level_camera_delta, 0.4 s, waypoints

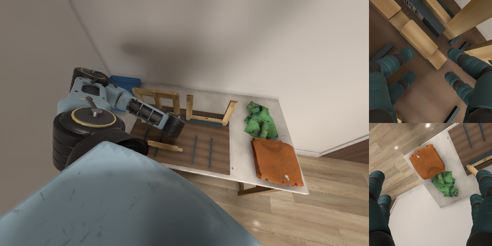R 354 46 98, 0 100 0, -76 0 65, 112, tips 19 -66 131, 19 66 131, -19 66 131, -19 -66 131. L -60 561 370, -9 80 59, 81 -28 51, 41, tips 18 29 131, 19 -29 131, -19 -28 131, -19 29 131. Base. Head 41 56. Camera 661, 0 83 56, 100 0 0

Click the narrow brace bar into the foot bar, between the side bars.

R500500500500500500500 L464508439458446485501t500500500i500500500m500500500r500500500 B500500500 E499500
